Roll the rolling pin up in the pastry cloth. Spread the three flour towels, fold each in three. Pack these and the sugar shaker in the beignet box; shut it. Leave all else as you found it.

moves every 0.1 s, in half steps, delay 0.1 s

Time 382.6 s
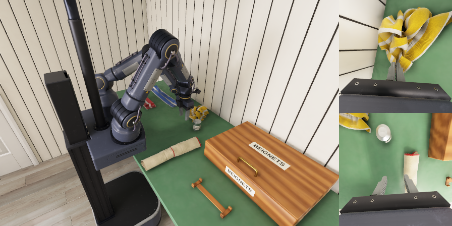C534 R519659476500600500553500415047e492543429 L535687562547583531446555436002e468574520

L485476503478476501500
L485476503478478501500
L485480503482474498500
L487484502483468497500
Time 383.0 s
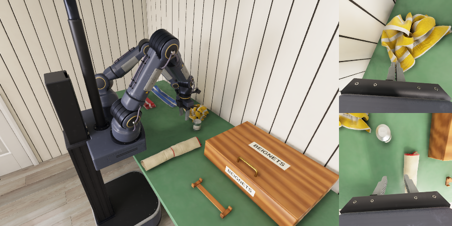C534 R519659476500600500553500415047e492543429 L533682563542587526457545422002e464570528

L487486502483468497500
L487484502483468497500
L487484502483468497500
L487484502483466497500
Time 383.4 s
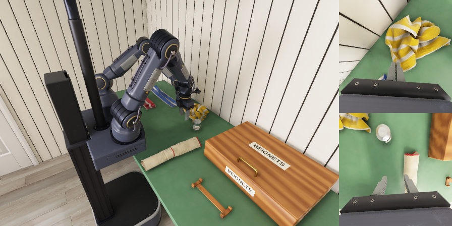C534 R519659476500600500553500415047e492543429 L530679563538589525478535409002e461567529

L487484502484466499500
L487484502486466498500
L487484502485466496500
L487484502483468497500
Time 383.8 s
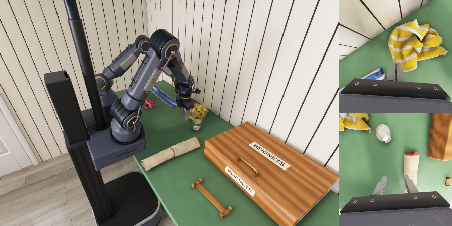C534 R519659476500600500553500415047e492543429 L528676564533591524503524403002e460565529

L487484502483468497500
L488484501485468496500
L487484502485468496500
L487486502483466497500
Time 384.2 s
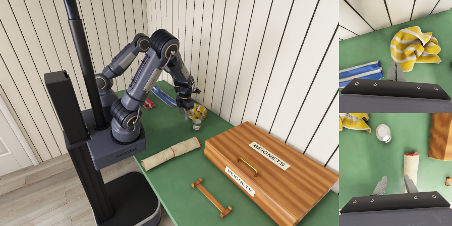C534 R519659476500600500553500415047e492543429 L525673564530593520530510405002e457562530

L485488503486466498500
L487488502489466498500
L486490501489466498500
L487490502489464498500
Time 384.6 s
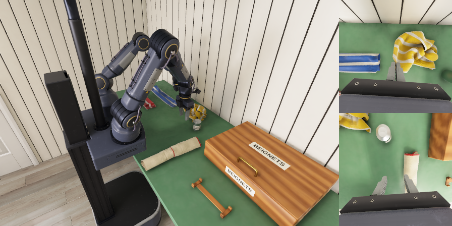C534 R519659476500600500553500415047e492543429 L522671565526595518554501416002e456561528

L487492502489464498500
L486492501489466498500
L484492502489466498500
L484490502490464500500
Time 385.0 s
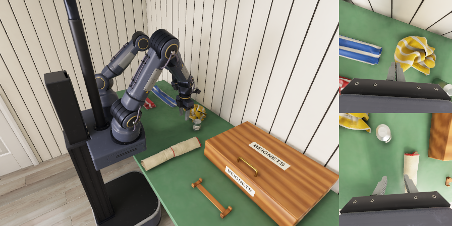C534 R519659476500600500553500415047e492543429 L520669565524596516571494430002e456560527

L486490501488464501500
L486490501489466498500e503500488
L487492502489466498500e503500490
L486492501489466498500
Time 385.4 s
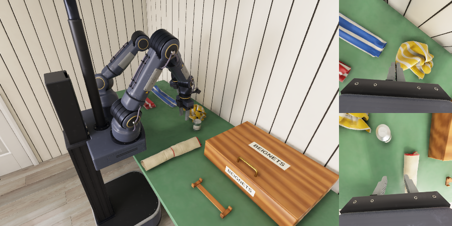C534 R519659476500600500553500415047e492543429 L517667566520597514587489452002e456559525

L487490502489464498500
L484490502489464498500
L487492499492466499500
L487492499493466497500
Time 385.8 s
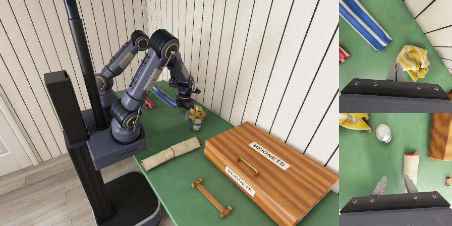C534 R519659476500600500553500415047e492543429 L515666566518598511596485478002e455558524

L488492501493466497500
L487494502493466497500
L487494499493468497500
L487492499494466499500
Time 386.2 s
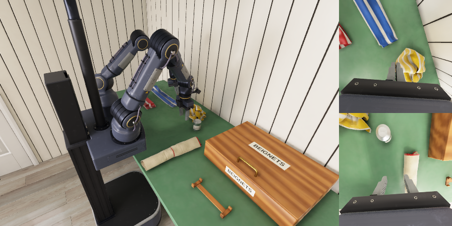C534 R519659476500600500553500415047e492543429 L512665566517598511598483504002e455558521

L490492500494466499500
L490494500493466497500
L488494501493468497500
L487492502493466497500
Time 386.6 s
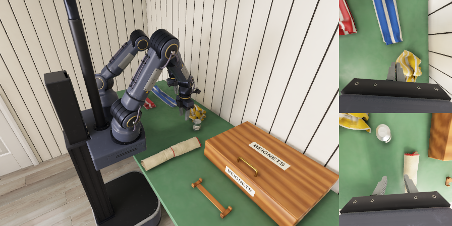C534 R519659476500600500553500415047e492543429 L510663566515598510594482529002e456557519

L487492499493466497500
L489494498496468498500
L492496499497480500500
hold
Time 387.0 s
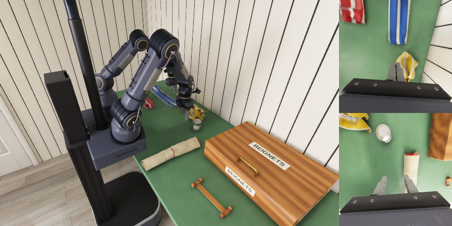C534 R519659476500600500553500415047e492543429 L508662566515598509584483551002e455557517

hold
hold
hold
R503502510498488494500
R508506524498474487500
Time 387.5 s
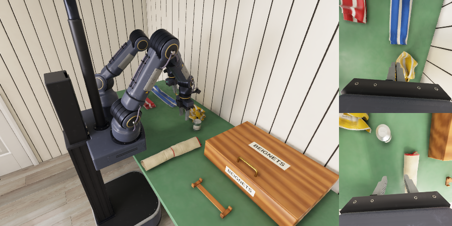C534 R519659476500600500554500416047e492543430 L508662566514599509584483552002e455557517

R509506530497468485500
R509506530497470485497
R509506530497470485500
R508506529497468485500
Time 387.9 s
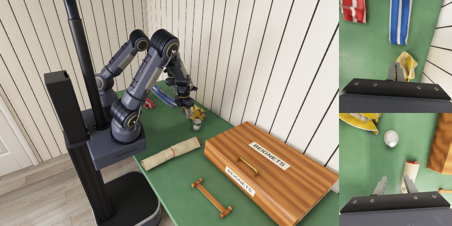C534 R521660482510600499569492428047e493544435 L508662566514599509584483552002e455557517

R510506527497468485500
R511504529497470485500
R509504530498470484500
R509506530498470484500
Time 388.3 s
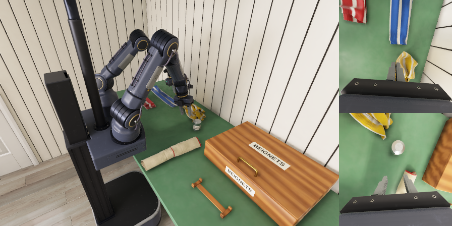C534 R524662489521598500583482447044e492545441 L508662566514599509584483552002e455557516

R508506529497470485500
R509506530497470485497
R509504530497470485500
R508504531497470485500
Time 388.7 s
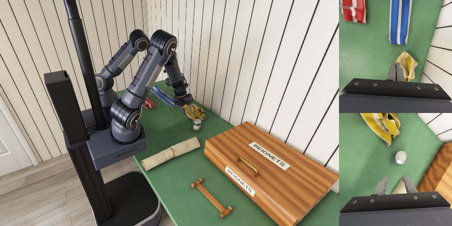C534 R526663495531595504590472467044e491546447 L508662566514599509584483552002e455557516

R509504530497470485500
R509506530497470485500
R508506531498468484500
R507504530498470484497
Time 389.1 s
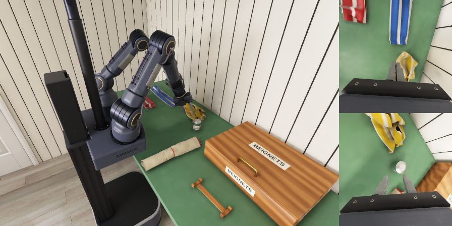C534 R529665502540591509591461489041e489548453 L508662566514599509584483552002e455557516

R508504531497470485500
R508504531497470485500
R508506531497468485500
R508504531497468485500
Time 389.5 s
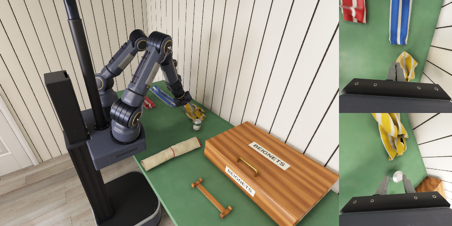C534 R531666509547587517587451511038e486549460 L508662566514599509584483552002e455557516

R509504530497470485500
R508504531498470484497
R506506533498470484500
R508506531498472487500
